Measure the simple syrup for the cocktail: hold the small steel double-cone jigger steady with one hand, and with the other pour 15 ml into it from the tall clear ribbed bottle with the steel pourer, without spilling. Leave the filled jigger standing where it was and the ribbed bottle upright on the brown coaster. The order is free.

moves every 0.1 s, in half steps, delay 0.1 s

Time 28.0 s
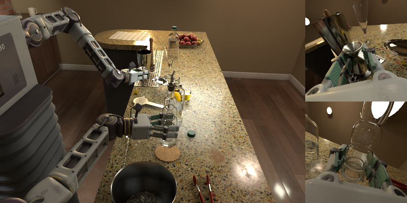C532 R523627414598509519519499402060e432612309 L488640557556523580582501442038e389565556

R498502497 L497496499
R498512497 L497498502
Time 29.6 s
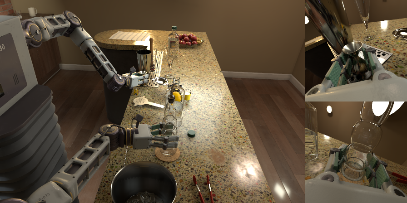C532 R524638413598509519519499402060e431615311 L488649562556523580582501442038e389570555

L499496498
hold
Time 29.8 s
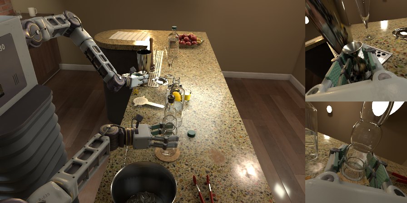C532 R524638413598509519519499402060e431615311 L488649562556523580582501442038e389570555

R497496499500500500535 L497496499500500500512
hold
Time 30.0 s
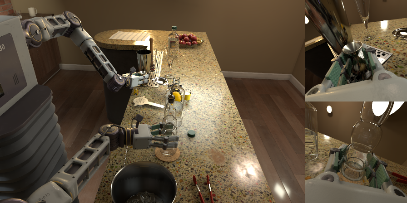C532 R524638413598509519519499402060e431615311 L488649562556523580582501442038e390570555

hold
hold
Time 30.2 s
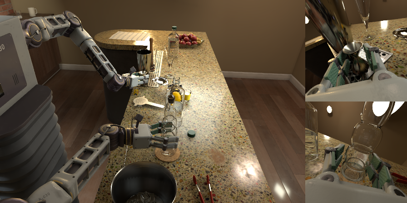C532 R524638414598509519519499402073e431615311 L488649562556523580582501442050e389570555

hold
R498498497 L498496497
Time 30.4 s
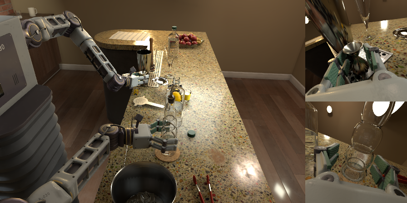C532 R524638414598509519519499402095e431615311 L488649562556523580582501442050e389570555

hold
R490496495 L493494490
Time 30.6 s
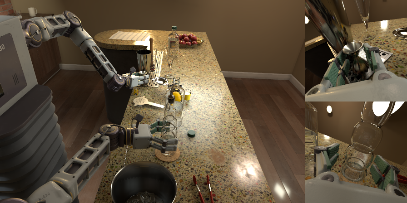C532 R524638414598509519519499402095e431615311 L488649562556523580582501442050e389570555

R480496494 L487492484
R468494492 L481488474
